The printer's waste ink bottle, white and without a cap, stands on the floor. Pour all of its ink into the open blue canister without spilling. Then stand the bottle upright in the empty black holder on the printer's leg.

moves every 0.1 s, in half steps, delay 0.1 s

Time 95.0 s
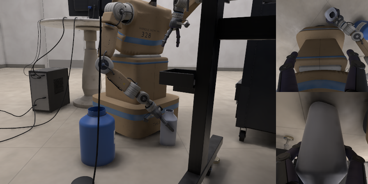C512 R547606518567573510485500599088t500445646i500550647e454520515 L547492546484597515433500426126t500575646i500426647e592413578

R500450500
R500444500
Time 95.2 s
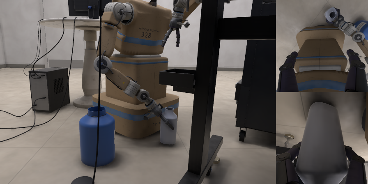C512 R547602518567573510485500599088t500446646i500550647e452520514 L547492546484597515433500426126t500575646i500426647e592413578

R500444500
R500450500
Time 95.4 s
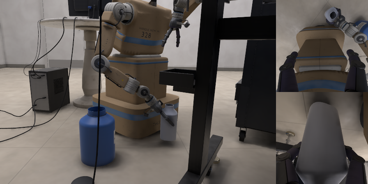C512 R546597518567573510485500599088t500446646i500550647e449519513 L547492546484597515433500426126t500575646i500426647e592413578

R500460500
R500476502
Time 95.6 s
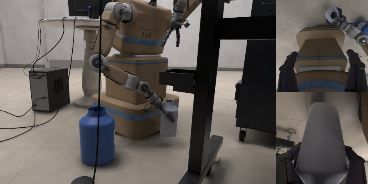C512 R546592518567573510485500599088t500446646i500550647e447518512 L547492546484597515433500426126t500575646i500426647e592413578

hold
hold
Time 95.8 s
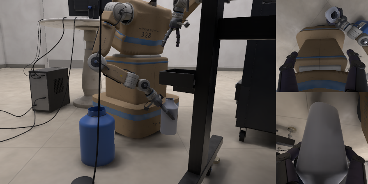C512 R547589518567573510485500599088t500446646i500550647e446518512 L547492546484597515433500426126t500575646i500426647e592413578

hold
hold
